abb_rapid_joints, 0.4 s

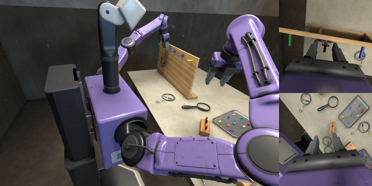R joints 138 51 86 100 -14 -115 -141, 433 -153 307, 21 32 -92, 83 -56 0, 45. L joints 129 36 59 30 72 115 -58, 634 498 274, 33 7 -94, -13 -98 -12, 48. Torso joints 569. Base. Camera -64 -488 549, 37 77 -52, 91 -41 4
T_ROB_R: MoveAbsJ [138.3,50.6,85.5,99.5,-14.2,-114.6,-141.4], vmax, fine, tool0;
T_ROB_R: g_MoveTo 45.5;
T_ROB_L: MoveAbsJ [128.9,36.5,58.9,29.6,72.2,114.5,-57.8], vmax, fine, tool0;
T_ROB_L: g_MoveTo 47.8;
Set_torso [568.6];
Set_base [0.0,0.0,0.0];

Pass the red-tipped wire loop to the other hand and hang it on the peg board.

T_ROB_R: MoveAbsJ [138.4,50.7,85.5,99.6,-14.2,-114.6,-141.4], vmax, fine, tool0;
T_ROB_L: MoveAbsJ [130.7,36.3,58.1,29.8,71.6,116.4,-58.8], vmax, fine, tool0;
Set_base [0.2,0.0,0.0];
